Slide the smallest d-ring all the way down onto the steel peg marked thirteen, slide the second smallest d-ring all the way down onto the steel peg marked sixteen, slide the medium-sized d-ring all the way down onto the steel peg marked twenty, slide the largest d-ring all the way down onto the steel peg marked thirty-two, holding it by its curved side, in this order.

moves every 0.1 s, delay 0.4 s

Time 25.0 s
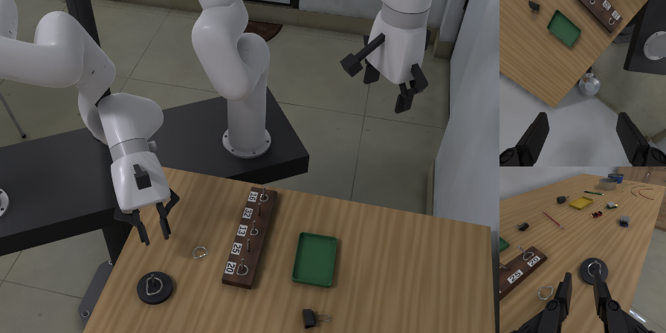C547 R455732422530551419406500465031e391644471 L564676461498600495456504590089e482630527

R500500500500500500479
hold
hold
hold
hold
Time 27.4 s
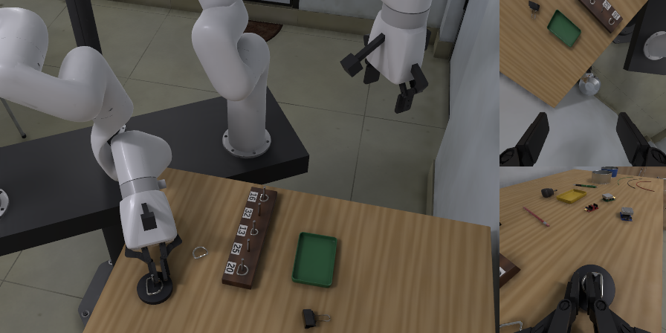C547 R458746409526550417405500470010e401653467 L564676460498600495456504590089e482630527

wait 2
Re500500504
Re500500510
Re499499515
R500495500
R500484500
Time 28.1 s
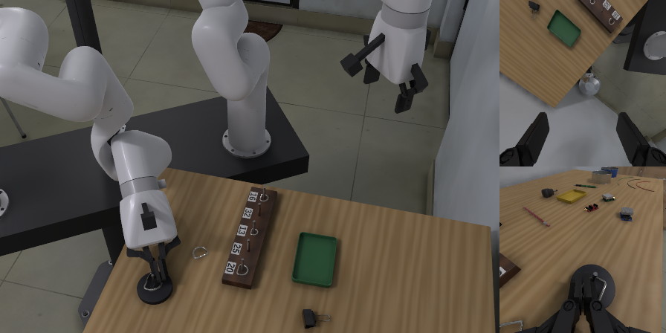C547 R458746409526550417405500470002e401654467 L564676460498600495456504590089e482630527

R501473500
R501467500
R503471503501498500500
R508475507500494500500
R518482517500489500500
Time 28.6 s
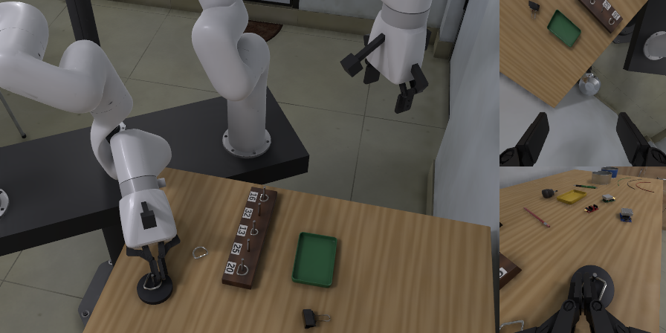C547 R458744409526550417405500470002e400652471 L564676460498600495456504590089e482630527

R530484528500486500500
R540485536500484500500
R543489538500485500500
R542494537500486500500e505505512
R543497540500487500500
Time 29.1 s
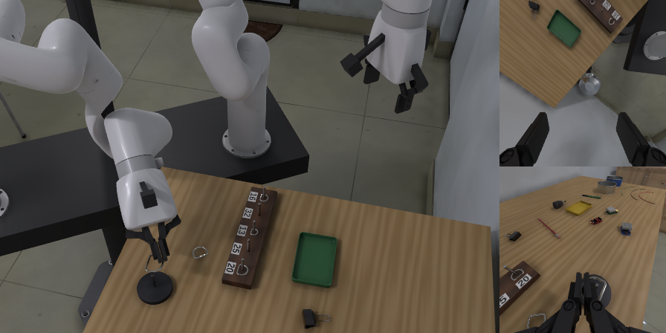C547 R461732412532550420407500463002e392644471 L564676460498600495456504590089e482630527

R543497540500487499500
R543500538500488500500
R543502538500487500500
R543504539500486500500
R539506535500487499500
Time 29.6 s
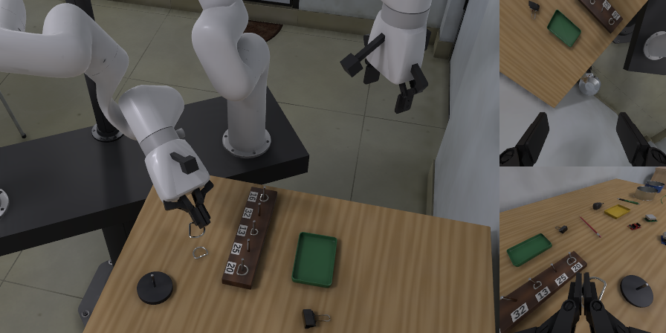C547 R481727430550550430419500442002e393645475 L564676461498600495456504590089e482630527

R533507531500487499500
R522510520500491500500
R511512509
R503511502
hold
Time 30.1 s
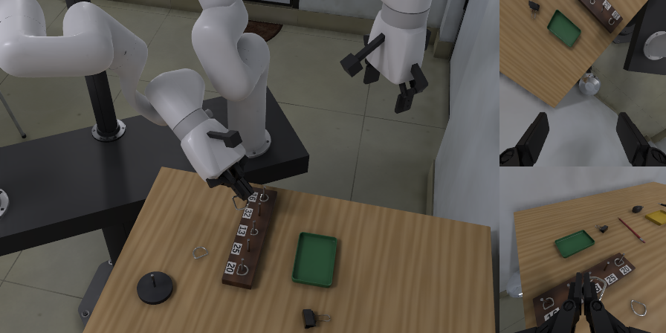C547 R501728448564550442433500426002e399652479 L564676460498600495456504590089e482630527

hold
hold
R500500500
hold
R500507500
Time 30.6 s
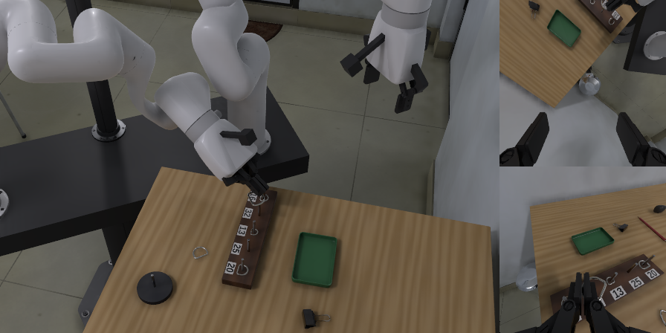C547 R507732453568550447439500421002e402656480 L564676460498600495456504590089e482630527

R500517500
R500526499500499500500
R500527499
R500522500
R500515500
R500507501
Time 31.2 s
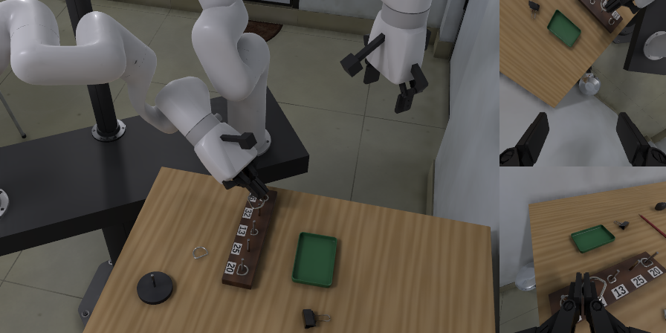C547 R507736453568550447439500421002e403657481 L564676460498600495456504590089e482630527

R500503500
hold
hold
R500500500500500500510
R500500500500500500503
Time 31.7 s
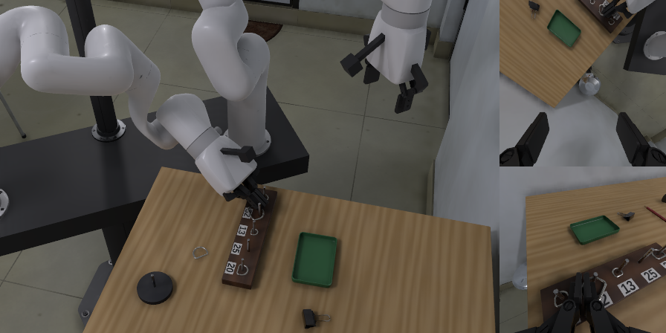C547 R507744453569550448439500420002e406661481 L564676460498600495456504590089e482630527

hold
hold
hold
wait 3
R500490500
R500480500
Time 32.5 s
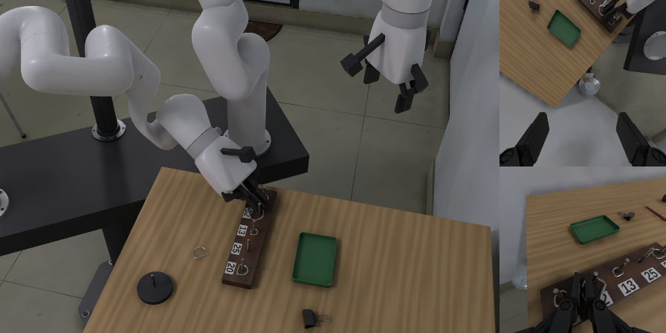C547 R507744453569550448440500420008e406661481 L564676460498600495456504590089e482630527

R500469500
R499470500
R500478500
hold
hold
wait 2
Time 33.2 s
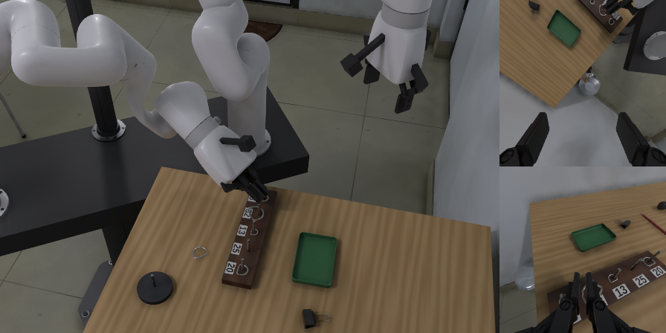C547 R507735453569550448440500420008e402656480 L564676460498600495456504590089e482630527

R496486503501500501540
R494482504501500501540
R497483504500500500540
R498500500500500501540
R500501500500501500540
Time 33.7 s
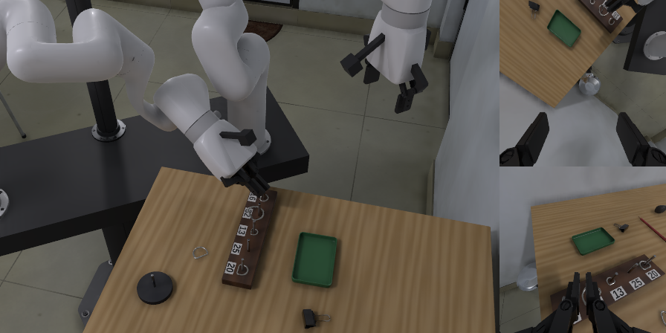C547 R507733453569550448440500420008e402655480 L564676460498600495456504590089e482630527

R500498500500500500530
hold
R500500500500500500500
hold
hold
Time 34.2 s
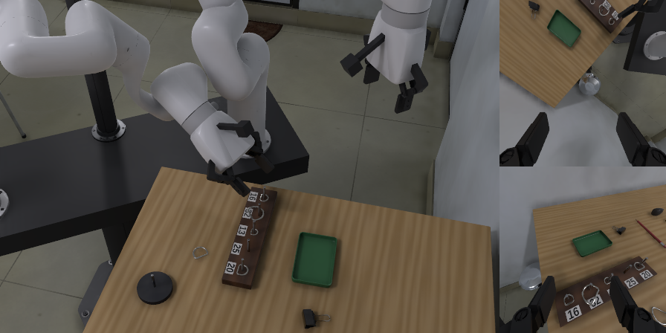C547 R506727454568551448439500421083e399652480 L564676460498600495456504590089e482630527

hold
hold
hold
hold
hold
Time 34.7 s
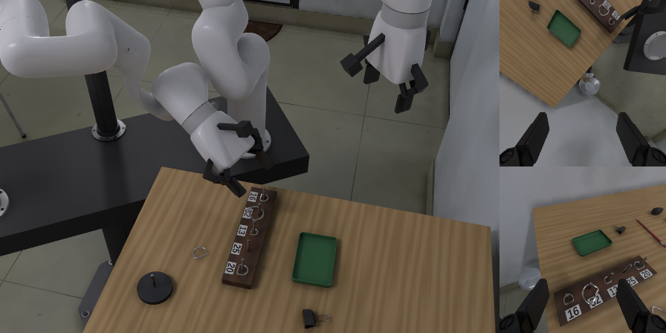C547 R506728454568551448439500421089e399652480 L564676460498600495456504590089e482630527

hold
hold
hold
hold
hold
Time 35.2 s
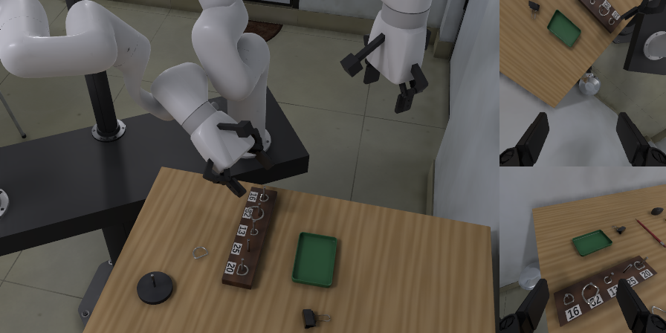C547 R506728454568551448439500421089e399652480 L564676460498600495456504590089e482630527

done
